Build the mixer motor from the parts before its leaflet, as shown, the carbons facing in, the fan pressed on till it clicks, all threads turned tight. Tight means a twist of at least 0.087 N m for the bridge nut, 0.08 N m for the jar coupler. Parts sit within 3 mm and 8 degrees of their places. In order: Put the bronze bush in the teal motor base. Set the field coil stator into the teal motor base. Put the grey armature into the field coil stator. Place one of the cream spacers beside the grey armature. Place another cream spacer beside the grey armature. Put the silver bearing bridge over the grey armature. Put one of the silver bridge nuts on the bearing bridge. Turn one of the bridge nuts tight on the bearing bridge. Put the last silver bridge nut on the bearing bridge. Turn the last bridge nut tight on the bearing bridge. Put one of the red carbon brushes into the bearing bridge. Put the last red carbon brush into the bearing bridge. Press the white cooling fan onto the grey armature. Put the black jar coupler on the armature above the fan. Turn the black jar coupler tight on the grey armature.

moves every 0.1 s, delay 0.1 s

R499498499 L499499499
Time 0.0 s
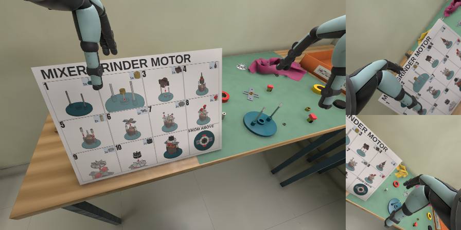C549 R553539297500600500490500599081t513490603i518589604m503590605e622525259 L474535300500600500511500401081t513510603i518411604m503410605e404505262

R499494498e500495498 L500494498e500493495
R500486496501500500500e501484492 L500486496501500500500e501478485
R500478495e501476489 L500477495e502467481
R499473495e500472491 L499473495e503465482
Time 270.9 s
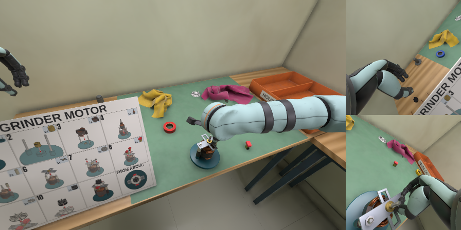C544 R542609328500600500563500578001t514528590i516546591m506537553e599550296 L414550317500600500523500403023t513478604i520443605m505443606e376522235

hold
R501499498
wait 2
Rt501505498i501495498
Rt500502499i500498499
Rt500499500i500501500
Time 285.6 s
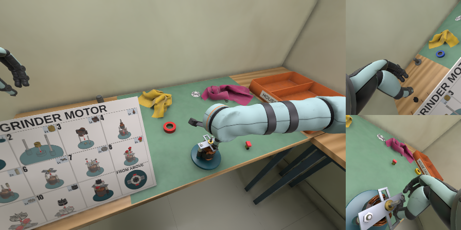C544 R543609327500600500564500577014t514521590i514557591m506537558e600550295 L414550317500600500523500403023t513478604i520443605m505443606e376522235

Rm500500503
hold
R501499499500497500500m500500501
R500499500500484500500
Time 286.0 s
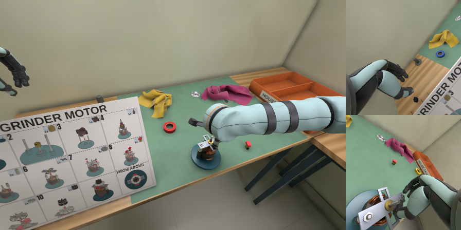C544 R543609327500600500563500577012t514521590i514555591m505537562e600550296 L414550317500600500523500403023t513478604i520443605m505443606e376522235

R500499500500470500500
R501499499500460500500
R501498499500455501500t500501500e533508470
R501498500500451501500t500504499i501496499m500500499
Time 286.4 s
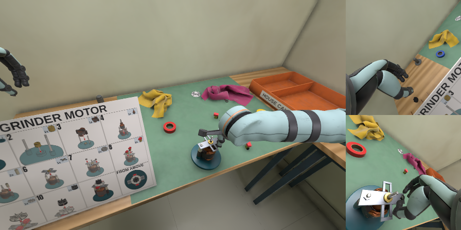C544 R543609328500600499511501599012t515521591i514556592m505537562e612556285 L414550317500600500523500403023t513478604i520443605m505443606e375522235

R500499500501448501500t500507498i501493498m500500497
R499499500501447501500t500501500i500501500m500500501
R499498500500448501500m500500501
R499498500500450501500
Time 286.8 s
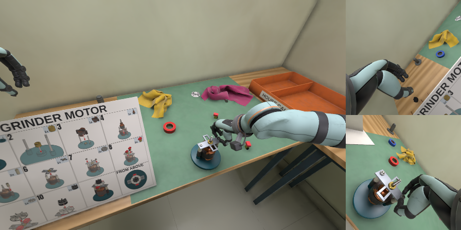C544 R542610328502600499437502577008t515525590i515554591m505536562e621554275 L414550317500600500523500403023t513478604i520443605m505443606e375522235

R499498501501453502500
R499499500500457502500i499501501
R499499499500463501500
R499498499500478501500
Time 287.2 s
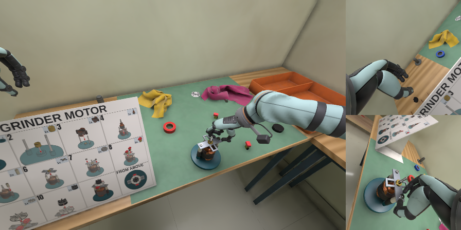C544 R542609328501600500404501529010t515523590i514555591m505536562e620555276 L414550317500600500523500403023t513478604i520443605m505443606e375522235

hold
R500499499500499500500
hold
hold
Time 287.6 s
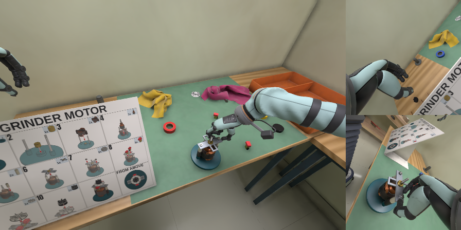C544 R542609328500600500401500517010t515523590i514556592m505536562e619557278 L414550317500600500523500403023t513478604i520443605m505443606e375522235

R500499499t500503500i500497500
Rt500505500i501495500
hold
Ri501495500
Rt500497500i500495500
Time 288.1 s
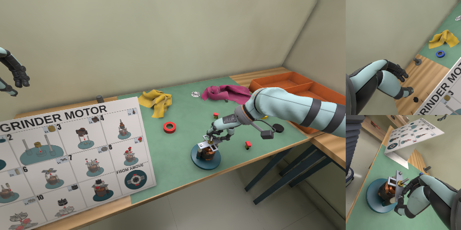C544 R542609328500600500401500517004t515527591i515551592m505536562e619557278 L414550317500600500523500403023t513478604i520443605m505443606e375522235

Ri500495500
R500499499i500495500
Rt500501499i500499499
Rt501505498i501497498m500500498
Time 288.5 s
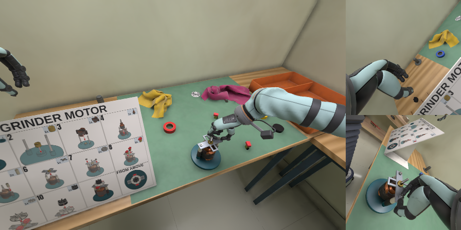C544 R542609328500600500401500517004t515524591i515547592m505536562e619557278 L414550317500600500523500403023t513478604i520443605m505443606e376522235

Rt501508497i501495496m500500497
hold
Rt500507498i501493497m500500497
hold
Rm500500497
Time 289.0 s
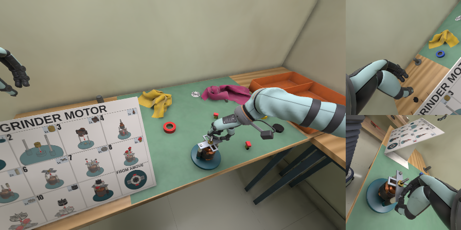C544 R542610328500600500401500517001t515528589i516546591m505537559e619557278 L414550317500600500523500403023t513478604i520443605m505443606e375522235

hold
Rt501506497m500500497
hold
hold
R501499499500502500500m500501498
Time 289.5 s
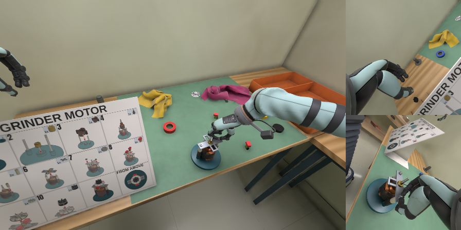C544 R542609328500600500401500517000t514528590i516546591m505537555e619557278 L414550317500600500523500403023t513478604i520443605m505443606e375522235

R501499499500514500500
R501499499500527500500
R502500499500535500500
R502500499500538500500
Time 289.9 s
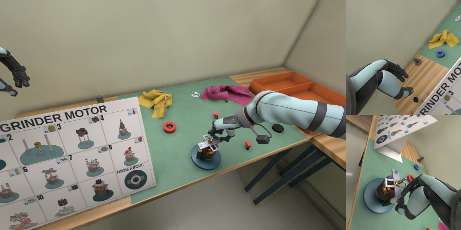C544 R542610328501600500414501550001t514528590i516546591m505538553e621554275 L414550317500600500523500403023t513478604i520443605m505443606e376522235

R501500498500541500500
R501500498500544500500
R502500499501546500500
R502500499501547500500
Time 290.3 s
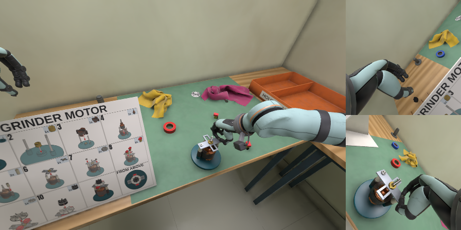C544 R543610328500600499463501593001t514528590i516546590m505538553e620554277 L414551317500600500523500403023t513478604i520443605m505443606e375522235

R501499498501547500500
R500499498501545499500
R500500498500543499500
R500500498500539499500e468490528
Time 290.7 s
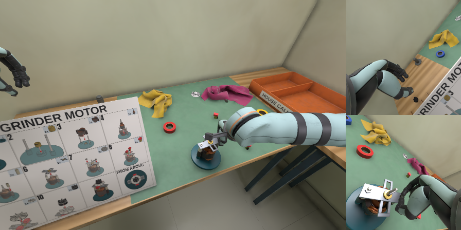C544 R543610328499600500531500595001t514528590i516545590m505538553e609555289 L414550317500600500523500403023t513478604i520443605m505443606e376522235

R500499498500528498500
R500499499500517498500
R500499499500512499500
R501499498499510500500
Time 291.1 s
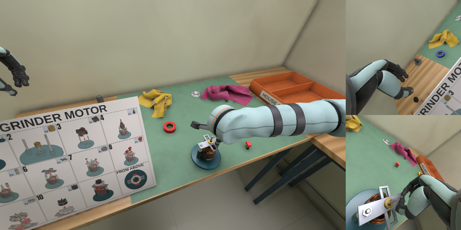C544 R543609327500600501557499582001t514528590i516545591m505538553e602551294 L414550317500600500523500403023t513478604i520443605m505443606e376522235

R496501497498509500500e480475509
R498501498499510499500e469442508
R502499499500507499500e475452503
hold
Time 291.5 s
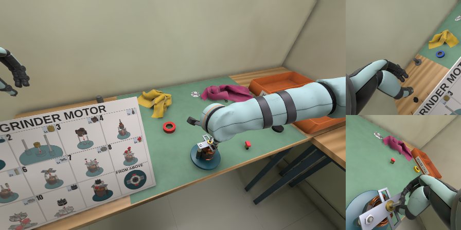C544 R543609327500600500569500572001t514528589i516545590m505538553e592533297 L414550317500600500523500403023t513478604i520443605m505443606e376522235

hold
hold
Rt502505498i501496498
Rt501502499i500499499
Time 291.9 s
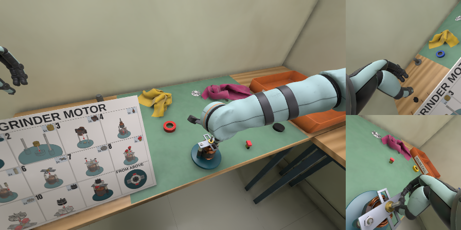C544 R543609327500600500569500572001t514528590i516545590m505538553e592532296 L414549316500600500523500403023t513478604i520443605m505443606e375522235

Rt499500500i500501500
Rt500499500i500501500
Rt500498500i500502500
Rt500497500i499503500
Rt500494501i499507501m500500501
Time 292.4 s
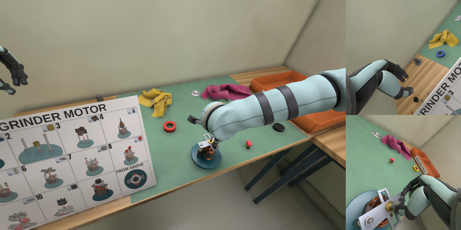C544 R543609327500600500569500572004t513526590i516548590m505538553e592532296 L414550316500600500523500403023t513478604i520443605m505443606e376522235

Ri498509501m500499505
Rt501495501i499509501m500500505
Ri499507501m500500505
Ri500502501m500500505
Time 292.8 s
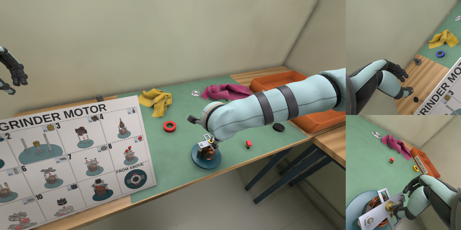C544 R543609327500600500569500572014t514521590i514558591m505537558e592532296 L414550316500600500523500403023t513478604i520443605m505443606e376522235

Ri500498500
Rt501499501
Ri500498500m500500501
R500499499500497500500t501500501m500500501
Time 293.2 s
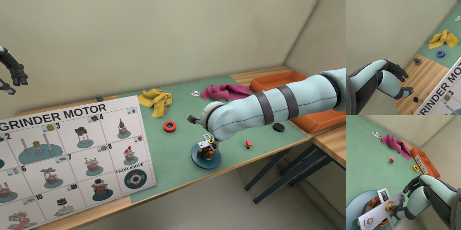C544 R543609327500600500569500572013t514520590i514556591m505537562e592532296 L414550316500600500523500403023t513478604i520443605m505443606e376522235

R500499500500483500500
R501499500500468501500
R501499500500457501500t500500501e539513477
R501499500501451500500t499502501
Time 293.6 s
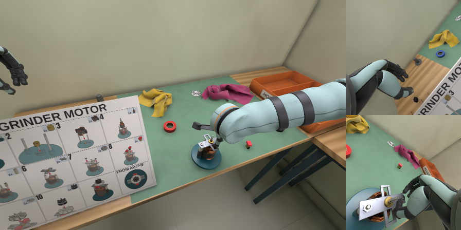C544 R543609327500600499533501595013t515521591i514556592m505537562e603536290 L414550316500600500523500403023t513478604i520443605m505443606e376522234

R501499499501448501500t499503499i500497499
R500499499500446501500t500506498i501494498m500500498
R500499500500448501500t500507497i501493497m500500497
R500498500500452501500t500500501i500502501m500500501
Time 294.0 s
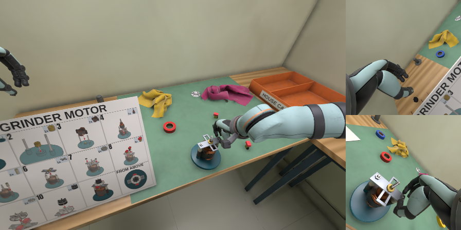C544 R542609327501600499464502593007t515525590i515553591m505537561e614539281 L414550317500600500523500403023t513478604i520443605m505443606e375522235

R500498499500455501500m500500502
R500498500501457501500t499496502i499503501m500500502
R500498500501459501500
R499499500500459502500
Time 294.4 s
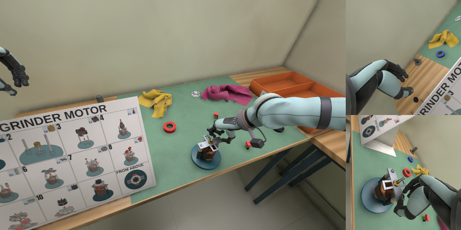C544 R543609328502600500410502543010t514524591i514557592m505537562e618540277 L414550317500600500523500403023t513478604i520443605m505443606e375522235

R498499499500463502500i500498499
R498499498500478501500
Ri501496499
Ri501496498
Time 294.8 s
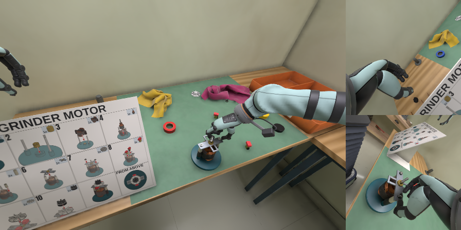C544 R542609328500600500400500510011t514523591i514558593m505537562e616544279 L414550316500600500523500403023t513478604i520443605m505443606e375522234

hold
Ri501496498
Rt501500500i501496498
Rt501501500
R502499496i501495498
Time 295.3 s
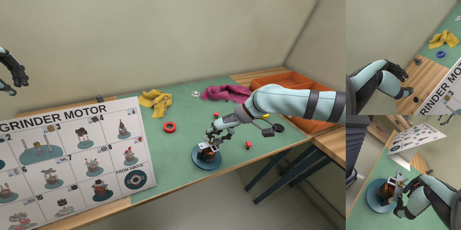C544 R542609328500600500400500510011t514523591i514557592m505537562e616544280 L414550316500600500523500403023t513478604i520443605m505443606e375522234

R502499494
R502499495
R501499496i501496498
hold
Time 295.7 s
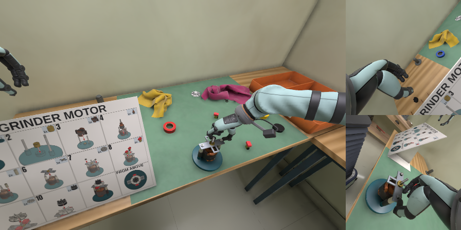C544 R542609327500600500400500510010t515523590i514555592m505537562e617544279 L414550316500600500523500403023t513478604i520443605m505443606e375522234

hold
R501495497t499500500
R501491496
R501491497i500499499
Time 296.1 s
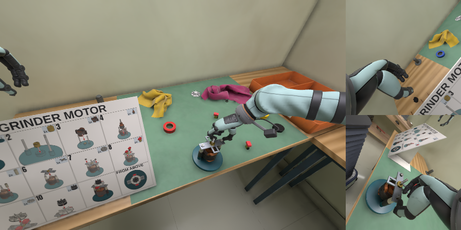C544 R542608326500600500400500510009t515524591i515553591m505537562e617543279 L414550316500600500523500403023t513478604i520443605m505443606e375522234

R501495498i499502501
R501498498i499503501
R502501498
R502504498
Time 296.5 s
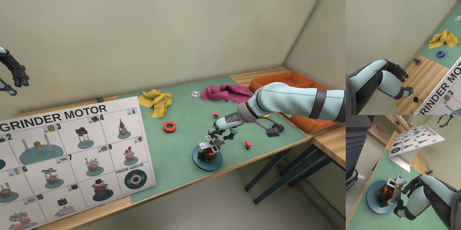C544 R543607326500600500400500510009t514524590i515555591m505537562e617543278 L414550317500600500523500403023t513478604i520443605m505443606e375522235

R501506497
R500504498
R500501499
hold
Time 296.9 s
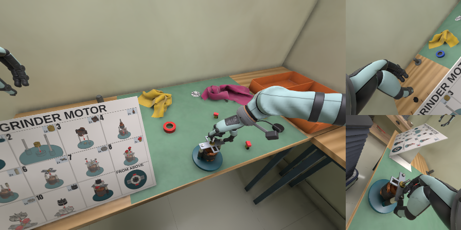C544 R543609326500600500400500510010t514524590i515555591m505537562e618544278 L414550317500600500523500403023t513478604i520443605m505443606e375522235

hold
Rt500505500i500496501
hold
Ri501496501
Rt500498500i500495500
Ri500495500
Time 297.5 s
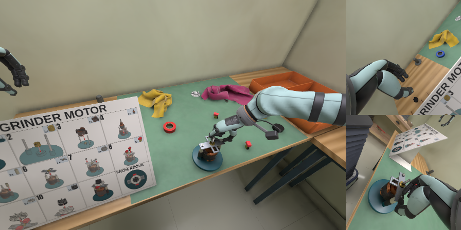C544 R543609326500600500400500510004t514527591i515551592m505537562e618544278 L414550317500600500523500403023t513478604i520443605m505443606e375522235

Ri500495500
Ri500495500
Rt501500500i501500500
Rt501504499i501498499m500500499
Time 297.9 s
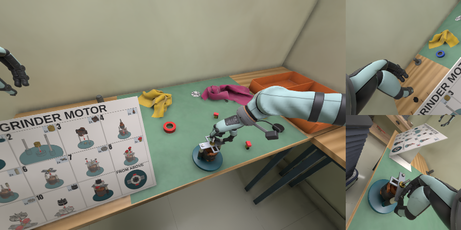C544 R543609326500600500400500510004t514525591i516546592m505537562e618544278 L414550317500600500523500403023t513478604i520443605m505443606e376522235

Rt501507497i501496497m500500497
Rt501508497i501494497
Rt501506497m500500497
Rt501507498i501493497m500500497
hold
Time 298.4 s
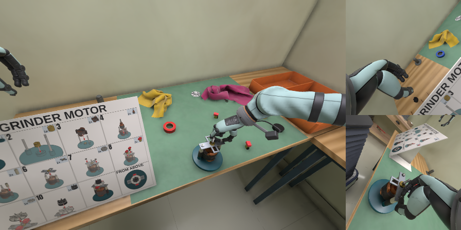C544 R543609325500600500400500510001t515528590i516546591m505537559e618544278 L414550317500600500523500403023t513478604i520443605m505443606e375522235

Ri501492496m500500497
hold
hold
R500500498t501507497m500500498
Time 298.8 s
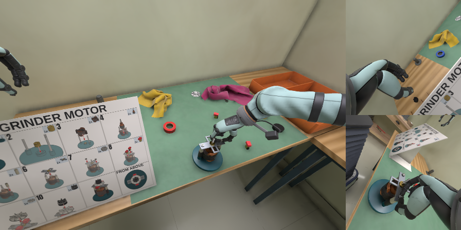C544 R543609326500600500400500510000t515528590i519545591m505537556e618544278 L414550317500600500523500403023t513478604i520443605m505443606e376522235

R501500497500507500500
R502500497500520500500
R502500498501532499500m500501498
R502500499501538499500
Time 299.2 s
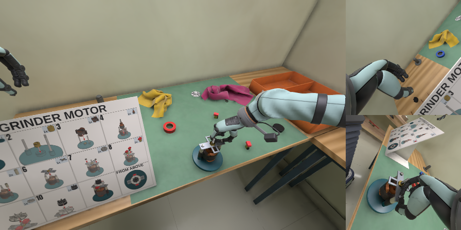C544 R543609325500600500403500524000t514528590i519544591m505537554e619542276 L414550317500600500523500403023t513478604i520443605m505443606e375522235

R502500498500540500500
R502500498500541501500
R502500499501543501500
R501500499501547500500t505507497
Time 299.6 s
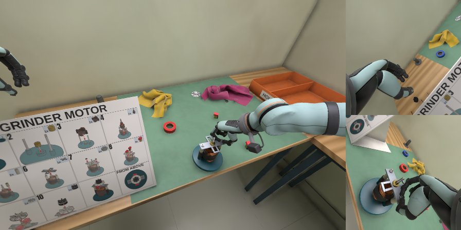C544 R544609325501600499434501575000t513528590i519544590m505538552e620539274 L414550317500600500523500403023t513478604i520443605m505443606e376522235

R501500498501549500500
R501500498501548500500
R500500498501546500500e468498532
R500500498501544499500
